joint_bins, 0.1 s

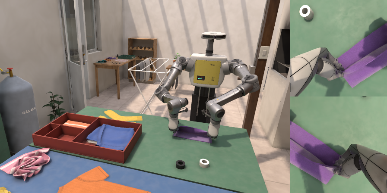R joints 49 25 -38 76 58 -110 45, 621 -168 853, -76 2 -65, 65 -2 -76, 0, tips 17 40 135, 26 53 136, 9 55 137, -11 51 132. L joints 81 29 -95 73 103 -73 53, 626 78 854, -76 2 -66, -65 2 76, 0, tips 17 -42 135, 27 -56 136, 4 -55 135, -12 -51 132. Torso joints 752. Base. Camera 1990 -1 1595, -90 -27 -34, -30 95 2

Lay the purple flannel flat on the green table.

132 128 123 120 133 131 126 0 128 128 128 128 128 128 128 128 128 128 128 128 127 124 129 119 130 125 123 0 128 128 128 128 128 128 128 129 128 128 128 128 128 128 128 128
